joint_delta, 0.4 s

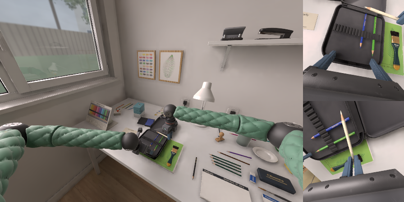R joints 81 31 -90 104 83 -91 17, 728 -33 87, -4 -5 -100, 83 -56 -1, 7. L joints 75 54 -97 132 39 -66 67, 639 132 51, 52 -22 -83, -39 -92 0, 104. Torso joints 589. Base. Camera 152 14 640, 89 13 -43, 14 -99 0

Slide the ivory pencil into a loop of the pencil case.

R525429481407494503144493 L496497496493500502498500 T499 B500500500
